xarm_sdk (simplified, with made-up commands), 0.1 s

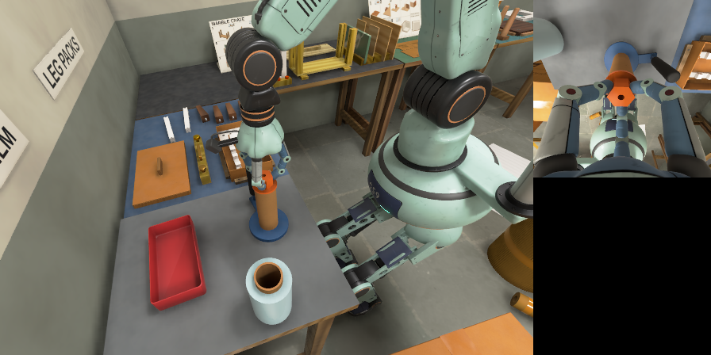R 380 -1 182, 1 0 -100, -47 -88 0, 27, tips 0 -23 145, 17 11 144, -19 11 145. Base. Camera 466 388 578, -17 -69 -71, -95 30 -7
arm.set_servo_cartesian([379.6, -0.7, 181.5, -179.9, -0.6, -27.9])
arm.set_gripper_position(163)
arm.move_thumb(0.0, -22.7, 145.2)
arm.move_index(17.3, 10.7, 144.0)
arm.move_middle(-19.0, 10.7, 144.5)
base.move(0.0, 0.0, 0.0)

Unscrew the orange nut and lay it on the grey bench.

arm.set_servo_cartesian([378.6, -1.9, 177.6, -180.1, -0.1, -16.9])
arm.set_gripper_position(75)
arm.move_thumb(0.0, 5.5, 128.8)
arm.move_index(-13.1, -7.8, 121.6)
arm.move_middle(13.9, -8.2, 119.8)
base.move(-0.1, -0.1, 0.0)
